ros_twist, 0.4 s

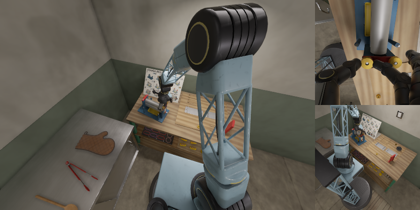R 552 347 1054, 0 0 -100, 97 -25 0, 24, tips 0 -26 176, 30 95 176, 0 21 178, -30 95 176. Base. Head 17 52. Camera 13 249 1774, 59 17 -79, 29 -96 1

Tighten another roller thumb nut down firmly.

twist: {linear: {x: -0.004, y: -0.001, z: 0.000}, angular: {x: 0.01, y: -0.01, z: -1.86}}
gripper: {position: 0.010}
thumb: {thumb_x: 0.000, thumb_y: 0.000, thumb_z: 0.000}
index: {index_x: 0.000, index_y: 0.000, index_z: 0.000}
middle: {middle_x: 0.000, middle_y: 0.000, middle_z: 0.000}
ring: {ring_x: 0.000, ring_y: 0.000, ring_z: 0.000}
cmd_vel: {linear: {x: 0.000, y: 0.000}, angular: {z: 0.000}}
head: {pan: 0.00, tilt: 0.00}
